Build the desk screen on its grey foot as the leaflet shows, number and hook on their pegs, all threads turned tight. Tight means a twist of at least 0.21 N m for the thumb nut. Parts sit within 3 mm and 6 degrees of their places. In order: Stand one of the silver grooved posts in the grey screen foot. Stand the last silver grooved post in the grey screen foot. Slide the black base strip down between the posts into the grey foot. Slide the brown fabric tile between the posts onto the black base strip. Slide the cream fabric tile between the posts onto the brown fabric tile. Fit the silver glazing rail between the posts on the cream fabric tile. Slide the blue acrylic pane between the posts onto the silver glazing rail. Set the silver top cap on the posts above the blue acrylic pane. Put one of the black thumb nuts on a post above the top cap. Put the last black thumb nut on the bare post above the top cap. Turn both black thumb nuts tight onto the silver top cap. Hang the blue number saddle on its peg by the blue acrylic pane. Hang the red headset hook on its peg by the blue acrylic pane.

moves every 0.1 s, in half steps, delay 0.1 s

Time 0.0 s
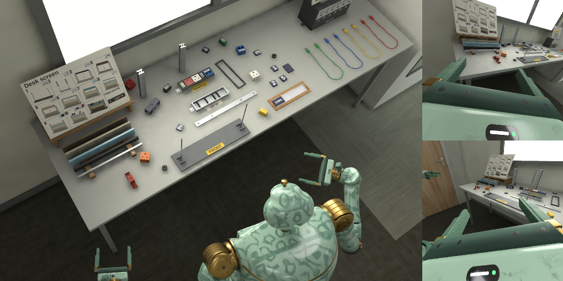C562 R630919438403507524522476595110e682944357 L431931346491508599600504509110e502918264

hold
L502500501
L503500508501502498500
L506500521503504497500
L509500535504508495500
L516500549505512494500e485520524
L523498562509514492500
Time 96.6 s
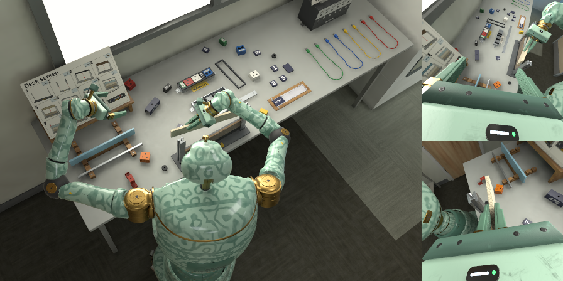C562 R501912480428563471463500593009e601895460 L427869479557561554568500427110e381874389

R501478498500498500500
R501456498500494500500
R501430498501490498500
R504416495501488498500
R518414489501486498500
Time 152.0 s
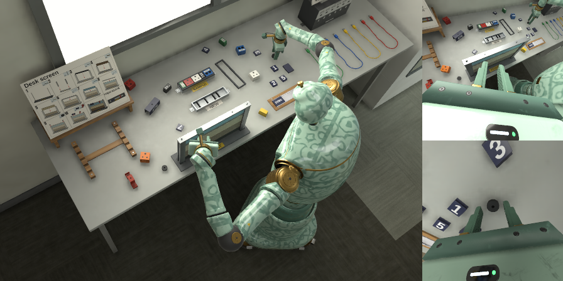C562 R623969634500600500493500600046e663890579 L517876446505564576600499494023e541864341

R501514498
hold
R500500500
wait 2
R500500500500502500460 L500500500500500500523
R501500498499502502460
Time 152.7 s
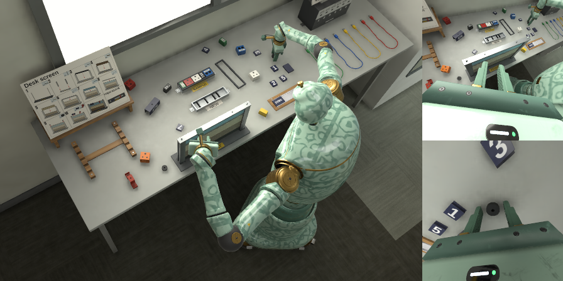C562 R623971634500600500494500600046e663891579 L517876446505564576600499494023e541864341

R501498498499500502460
R500498500500500500490 L501498498
R500496500500500500490 L498500499
R500478500500500500490 L483512504496502502500
R498454496500498500500 L465528509489504504500
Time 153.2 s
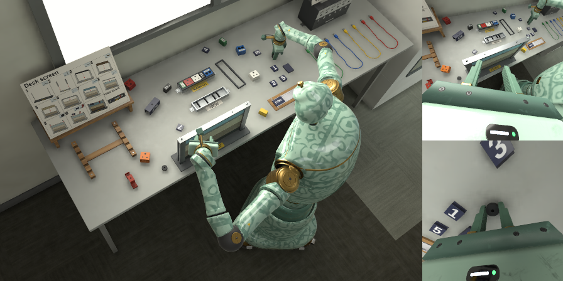C562 R623970634500600499494501600026e663890579 L517877446505564576600499494046e540864342

R489434480500494500500 L443544514482508505500
R482424460500492500500 L425554517479510506500
R474420445500490500500 L416562520476510506500
R469420438500486500500 L413566520475510507500
R467420434497486500500 L413566520474510509500
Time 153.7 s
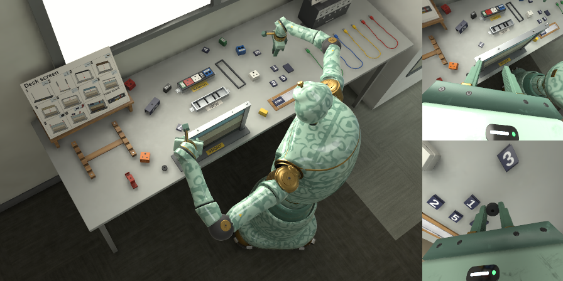C562 R619952625500600501487499599026e673881579 L499890451508577563599502485046e529862356

R467420434497486500500 L415570519474510509500e456484581
R467420434498486499500 L423578515472512510500e462490581
R467418434498486499500 L434586512472512510500
R466418433497486500500 L448598508471512509500
R467420434497486500500 L463604503471510509500
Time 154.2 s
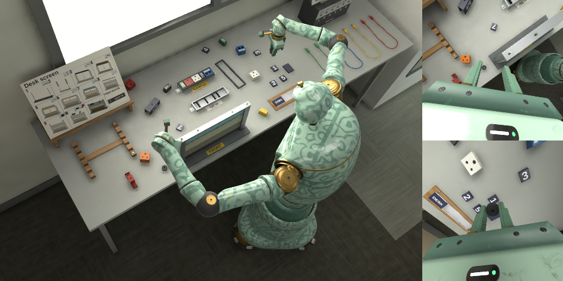C562 R610931608500600501475499597026e676876579 L480910455508590542596503473046e519862376

R467420434498486499500 L479608497472510510500
R466418433500486500500 L490612496474512509500
R466418433500486500500e472480508 L495612493474512509500
R466420436497486500500 L498610493474510509500
R467418434497486500500 L499608492475510510500
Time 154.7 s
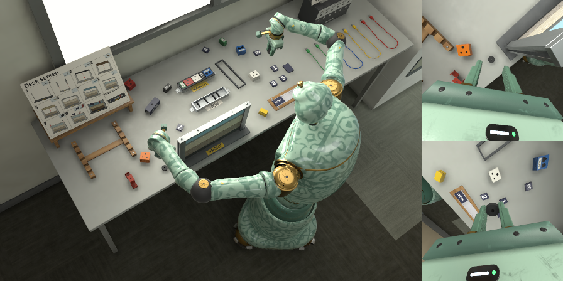C562 R602911591500600501463499593026e670871580 L475939454505598518593502463046e516870390

R466418433498484499500 L500604494477510509500
R466418433500484500500 L500584494481508507500
R466420433500486500500e452452503 L500560494486506504500
R469422436498486499500e453438499 L501532496492504503500
R470424440498488499500e454438495 Le500504506
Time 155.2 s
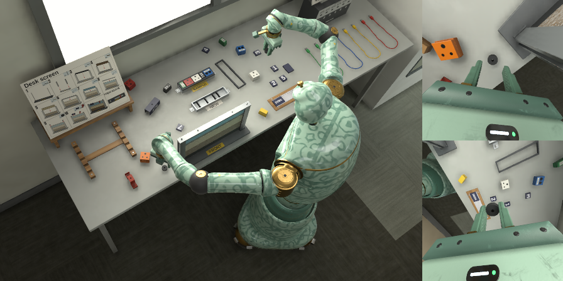C562 R593890574500600500451499587026e658861581 L475961453501600500590499455046e515878399

R475438449500490500500e461452493
R482454463500492500500e473462492
R490474481e483480496
R498490493e498494499 L500500500
hold
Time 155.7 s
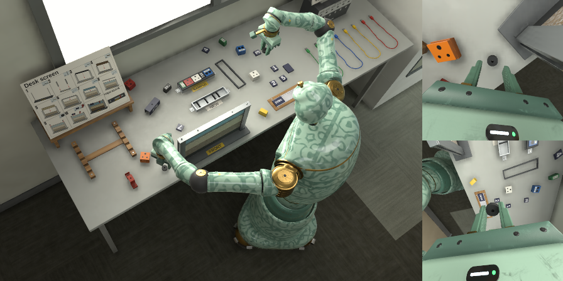C562 R588878564500600500445500584026e652853580 L475962453500600500589500455046e515878400

hold
hold
hold
L501518498
L501536498
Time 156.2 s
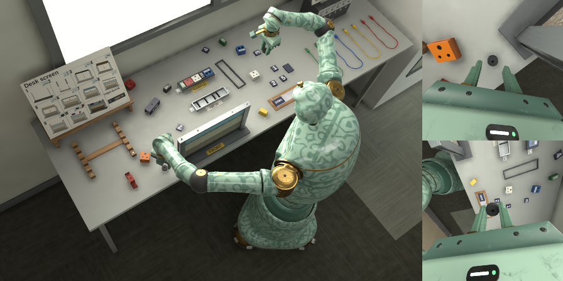C562 R588878564500600500445500584026e652853580 L475963453500600500589500455046e515879400

L501542498
L500536500
L503524500
L502514501
L500506500
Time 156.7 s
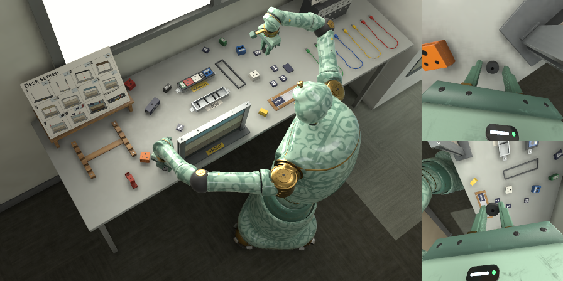C562 R588878564500600500445500584026e652853580 L475971453500600500589500455046e516884402

hold
hold
hold
Re505488497
Re514474493
Re515470492
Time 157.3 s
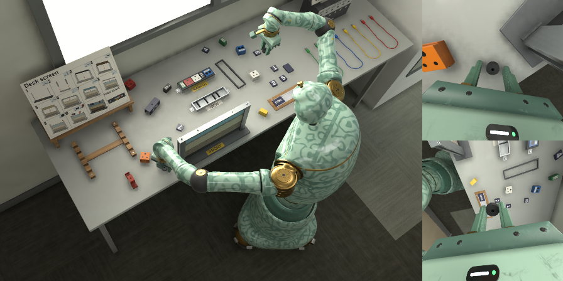C562 R588879564500600500445500583026e653850579 L475972453500600500589500455046e516884402

Re516468490
Re515466489
R502498501e515462486
Re513462485
hold
